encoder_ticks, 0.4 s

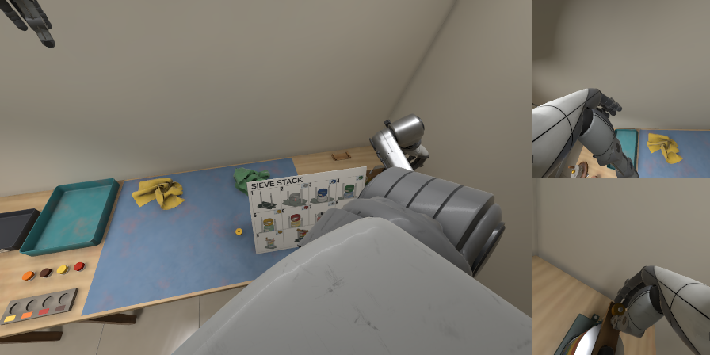R joints -24 38 42 98 8 -101 87, 122 -818 184, 1 0 -100, -60 -80 -1, 21, tips 16 32 134, 25 69 135, 7 71 135, -11 66 131. L joints 106 29 -61 83 71 -97 73, 692 -62 670, 0 0 -100, -100 0 0, 104, tips 9 10 133, 25 -112 135, 6 -113 135, -11 -113 131. Torso joints 891. Base. Head -43 52. Camera 110 -56 783, 45 -42 -79, -69 -73 0
1775,2475,2521,3164,2135,902,3035,21,16,32,134,25,69,135,7,71,135,-11,66,131,3259,2382,1352,2997,2856,939,2883,104,9,10,133,25,-112,135,6,-113,135,-11,-113,131,891,0,0,2048,1554,2635

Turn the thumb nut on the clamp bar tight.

1827,2483,2526,3118,2101,822,3106,25,15,30,134,25,71,135,7,72,135,-11,69,131,3259,2383,1353,2998,2857,938,2883,104,9,10,133,25,-112,135,6,-113,135,-11,-113,131,891,0,0,2048,1554,2635
